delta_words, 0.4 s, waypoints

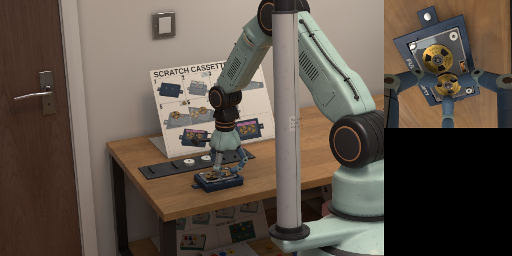R 85 851 1765, 0 100 1, 41 -1 91, 33, tips 0 -25 132, 21 12 133, -21 12 133. Camera 879, -1 37 93, 100 2 0

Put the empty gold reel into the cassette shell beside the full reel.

R right 0 open 9t500496500i504502500m496502500
